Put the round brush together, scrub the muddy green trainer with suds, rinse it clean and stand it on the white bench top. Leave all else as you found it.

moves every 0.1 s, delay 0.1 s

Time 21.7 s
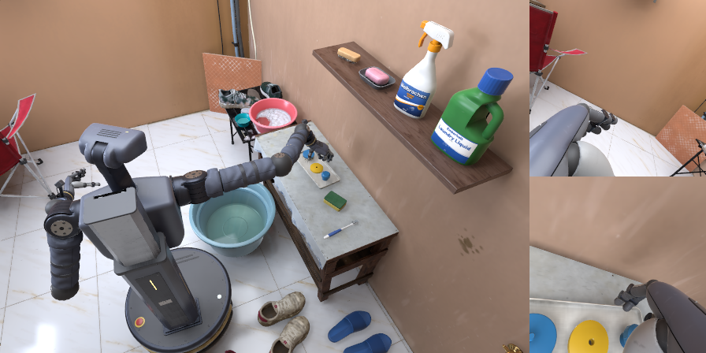C549 R569796532500600500600500496082t515498624i524595626m506595625r490540567l479539560e515730459 L300775482556540572577507437096t515512623i521394624m504394625r487393622l472396602e306803366

R498521503
R498525503
R499523501
R500520500
R500518500
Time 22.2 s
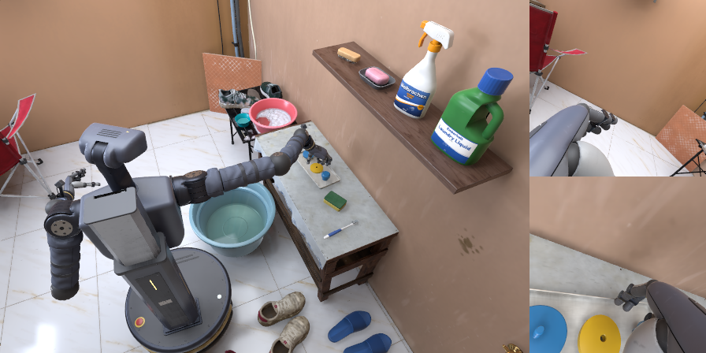C549 R568807533500600500600500496082t515498624i524595626m506595625r490540567l479539560e513733463 L300775482556540572577507437096t515512623i521394624m504394625r487393622l472396602e306803366

R500515500
R500512500
R500506500
hold
hold
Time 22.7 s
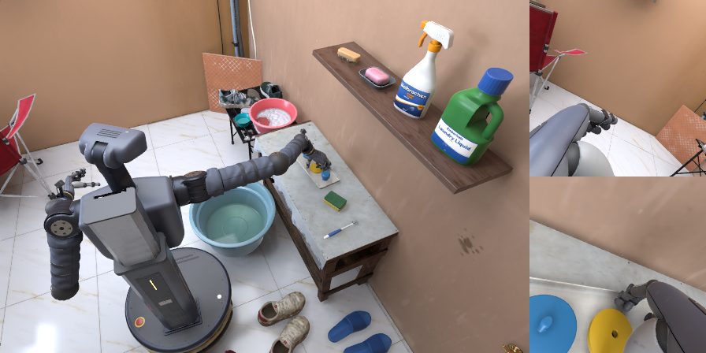C549 R568813533500600500600500496082t515498624i524595626m506595625r490540567l479539560e512735465 L299775482556540572577507437096t515512623i521394624m504394625r487393622l472396602e306803366

Rt500504500i500497500m500496500
Rt500505500i500496500m500495500
Ri500496500
Rt500504500i500496500m500495500
Rt500504500i500496500m500495500
Rt500504500i500496500m500495500
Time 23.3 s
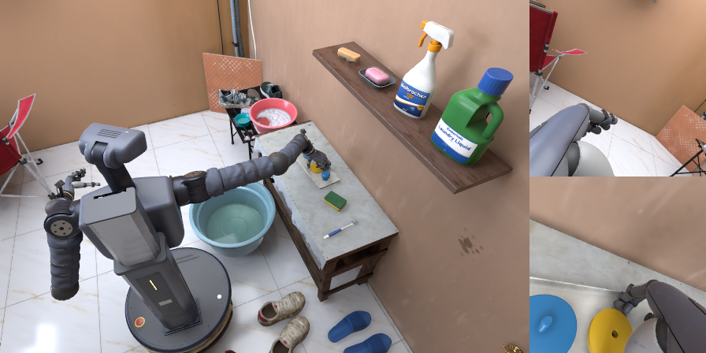C549 R568813533500600500600500496070t515504624i524589626m506590625r490540567l479539560e512735465 L300775482556540572577507437096t515512623i521394624m504394625r487393622l472396602e306803366

Rt500505500i500498500m500497500r500500499l500500499
Rt501518499i499492500m500491499r500500497l500500498
R500499500t501529496i499486499m500486498l500500497
R500491500t501526497i499487499r500500497
R500481500t501520498i499489500m500488499r500500497l501500497
R500472499t501514499i499493500m500491499r500500497
